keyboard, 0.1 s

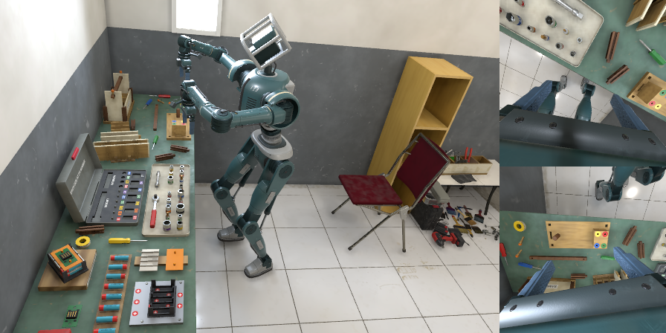R -286 813 2051, 0 100 0, 41 0 -91, 110. L -208 905 1658, 0 100 0, -41 0 91, 110. Base. Camera 1143, 6 56 83, 99 -11 0

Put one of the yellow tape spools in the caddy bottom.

B 16 -11 -0.6
